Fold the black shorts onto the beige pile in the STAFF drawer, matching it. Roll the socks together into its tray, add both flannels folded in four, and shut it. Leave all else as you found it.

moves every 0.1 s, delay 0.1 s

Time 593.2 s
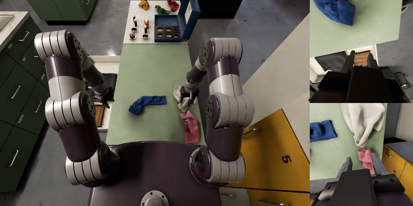C560 R545690362503600500600497505060e544570330 L430684353500600500458500409040e436561326 E500560

R460516518501505500497
R460516519501506499500
R460515518501506499497
R459515518501506500500
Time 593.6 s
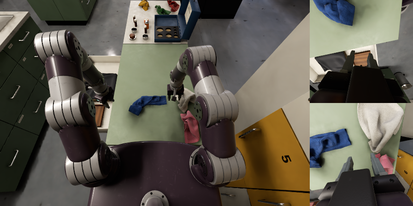C560 R527697370505600500600495497054e531581334 L430684353500600500458500409040e436561326 E500560

R459516518501506500497
R460516518501505499500
R463514517501505499500
R478508510
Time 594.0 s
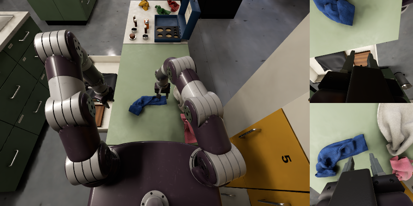C560 R509705379507600500599493488048e520595336 L430684353500600500458500409040e436561326 E500560

R493502503501501501500
hold
hold
hold
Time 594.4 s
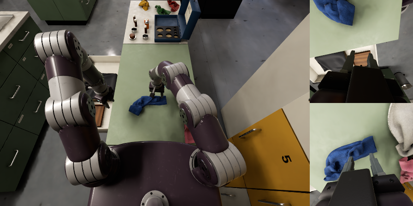C560 R503707382507600500599493485048e517600336 L430684353500600500458500409040e436561326 E500560

hold
R499519501500498501500
R498536503500497502500
R499531501500498501500
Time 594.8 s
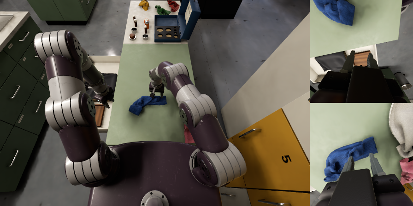C560 R503710382506600500599494486048e517603336 L430684353500600500458500409040e436561326 E500560

R501517500
R501511499
R501509499
R501505499
